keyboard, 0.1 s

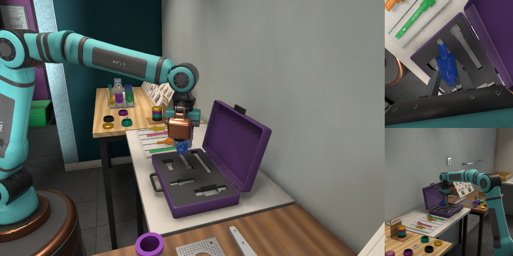R -22 340 718, 0 100 1, 100 0 -8, 40. Camera 452, 1 37 93, 100 -4 0

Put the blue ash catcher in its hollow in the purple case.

> d9 f2 s19 e8 x8
